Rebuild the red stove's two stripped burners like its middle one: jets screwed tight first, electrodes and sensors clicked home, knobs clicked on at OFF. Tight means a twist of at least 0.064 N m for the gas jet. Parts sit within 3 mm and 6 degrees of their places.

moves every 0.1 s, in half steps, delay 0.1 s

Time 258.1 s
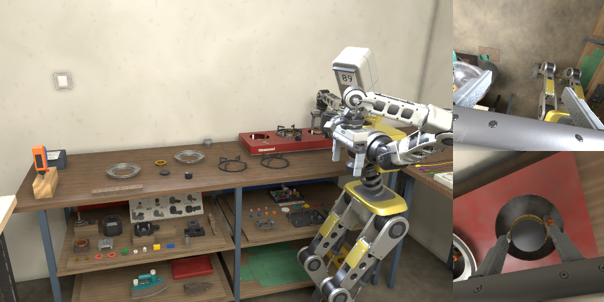C521 R649673816498598518599500511065e662626735 L594614516500600500475500597110e662579504

R500452500
R500464500
R500484500
hold
hold
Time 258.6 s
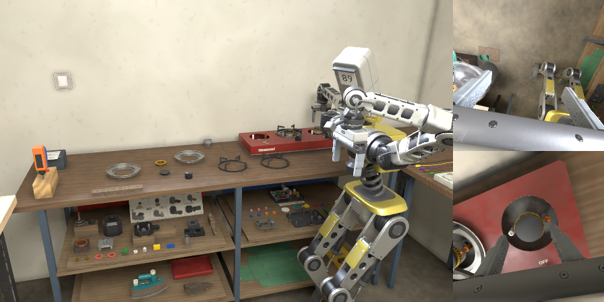C521 R649664816498598518599500511065e661622735 L594614516500600500475500597110e662579504

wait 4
R502500501
hold
hold
hold
B504500500
B516500500
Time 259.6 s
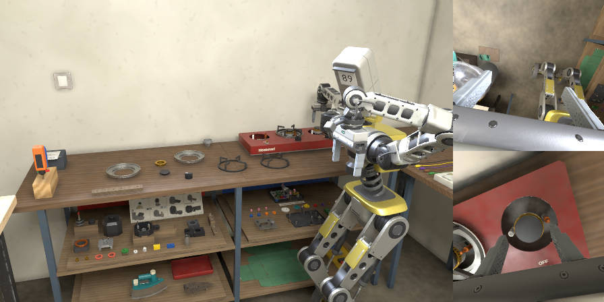C521 R649664816498598518599500511065e661622736 L594614516500600500475500597110e662579504

B532500500
B545500500
B552500500
B552500500
B546500500
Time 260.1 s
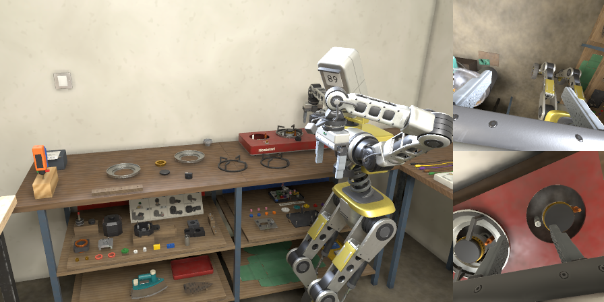C521 R632664811498598518599500511065e644622731 L576614512500600500475500597110e645579500

B534500500
B517500500
hold
hold
hold
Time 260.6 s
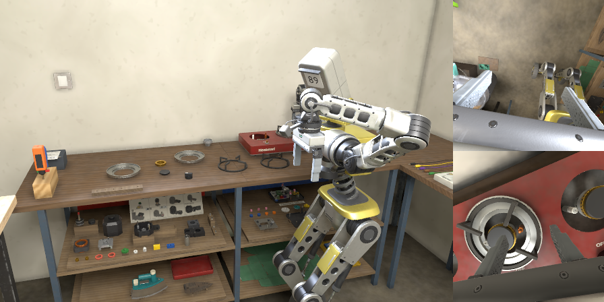C521 R617664807498598518599500511065e629622727 L561615508500600500474500597110e630579496

hold
hold
hold
R475500490500494500500
R447500478498490499463
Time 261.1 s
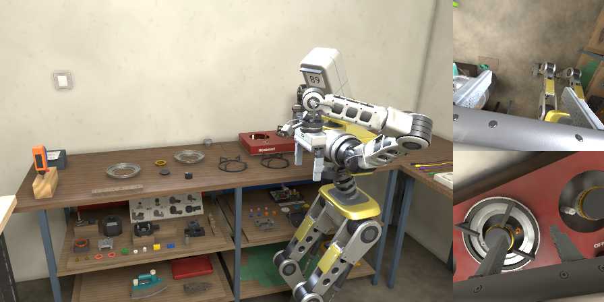C521 R618664808498598518599500511065e630622727 L562614508500600500475500597110e631579496

R423500467498484499500
R408500461497480501500
R401502456497480501500e497508505
R401502453496480499500e488508506
R404500453496480499500e482508509
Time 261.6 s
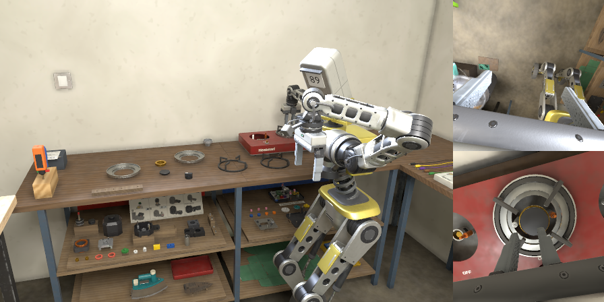C521 R597665799496599516597499526028e631623727 L562614508500600500474500597110e631579496

R405500451497480501500e479506512
R404504449497480501500e476502513
R405506447497478501500e474504513
R407510445497478498500e468502514
R409512445497480498500e461502517
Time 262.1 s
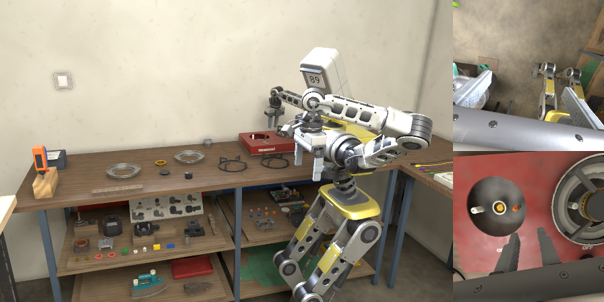C521 R570665785494599512590500544028e625625730 L562615508500600500474500597110e630579496

R409512445497480501500e460506516
R410514443497480501500e458508515
R410514440498480499500
R411514439497480498537
R413514435497478498500
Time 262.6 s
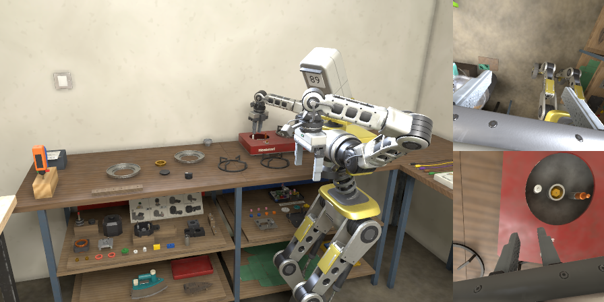C521 R546669770494599509580499560028e614625734 L562614508500600500475500597110e631579496

R416514435498478499500e442502511
R416514435498480499500e438504508
R417512433497480501500e432500507
R418512432498480499500
R420514430498480499463
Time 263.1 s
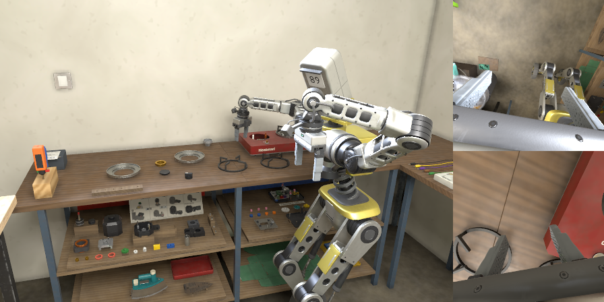C521 R522673752494600506566500575065e596625737 L562614508500600500475500597110e630579496

R421514428497480498500
R423514428497480498500
R425514426498480499500
R426514424498480499500
R427514423498478499500
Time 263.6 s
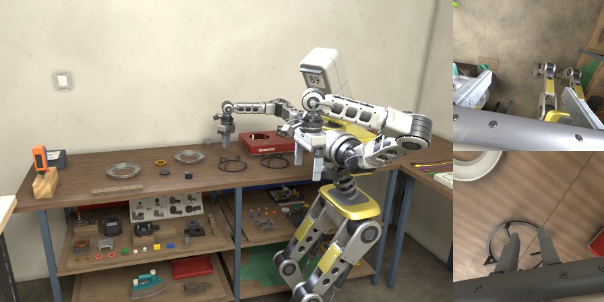C521 R501677732495600503551500586028e575624735 L562614508500600500475500597110e630579496

R428514421498478499500
R429514420498480499500e418498463
R431514421499480497500e420496457
R432514419501480498500e421500453
R433514417500480500500e425506443
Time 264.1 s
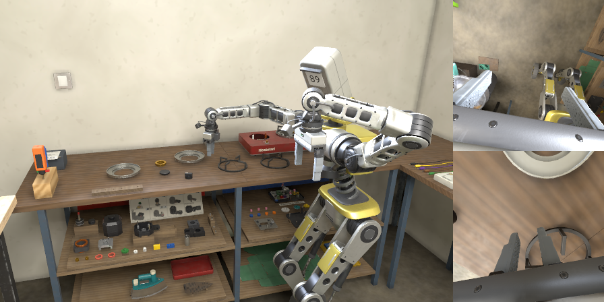C521 R481680711497600501533500594028e553623726 L562614508500600500475500597110e631578496

R434514416498480499500e427504437
R437514415499480497500
R442516419499480497500
R447516425498482499500
R459514440500486500500
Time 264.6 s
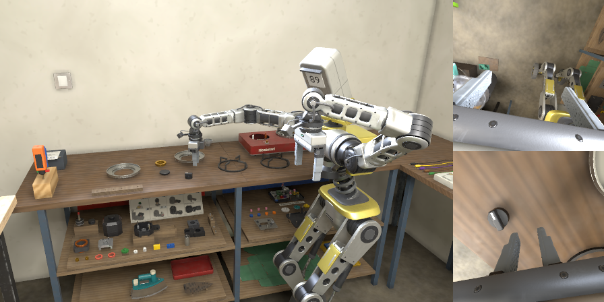C521 R464685688500600500514500599028e533625708 L562614508500600500474500597110e631579496

R469510457500490500500
R483506479
hold
hold
hold
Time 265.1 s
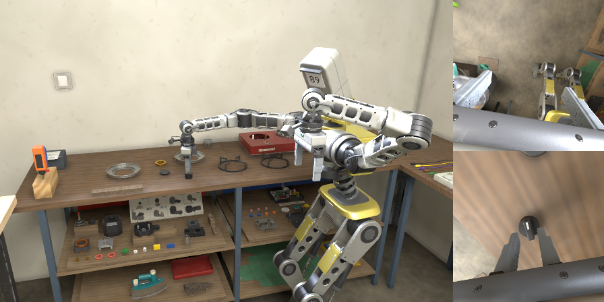C521 R457687678500600500507500600028e526626696 L562614508500600500475500597110e631579496

R502516501500496500500
R502530501502492501500
R502532501
R500524500500498500500
R500514500
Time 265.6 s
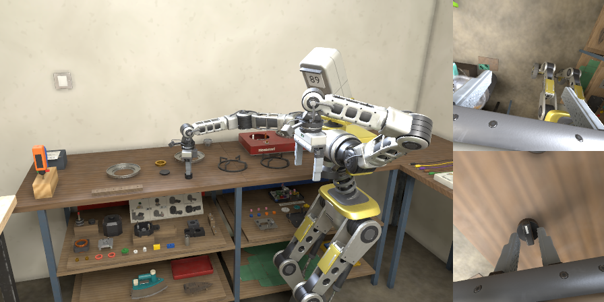C521 R457692678500600500503500600028e526628697 L562614508500600500474500597110e631579496

hold
hold
R500500500500500500472
hold
hold
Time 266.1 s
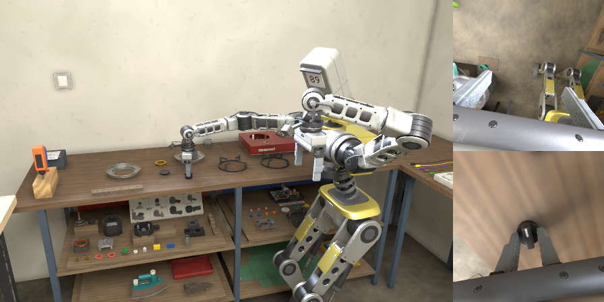C521 R457694678500600500503500600014e526629696 L562614508500600500474500597110e631579496

hold
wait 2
R505480503500502500500
R515462510500506500500
R537460528500512500500
R558470543500520500500
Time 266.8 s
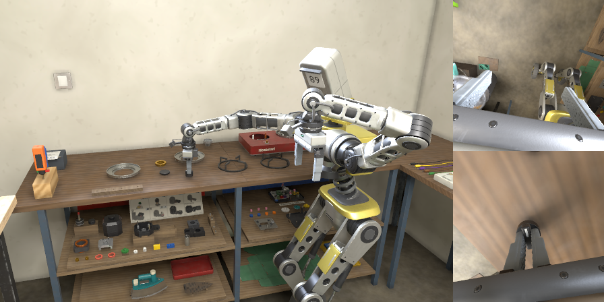C521 R458690679500600500505500600011e527627699 L562614508500600500475500597110e630579496

R573474556498526499500
R581472558498528499500
R584472561498530499500
R586472562501530498500
R587476565501530498500
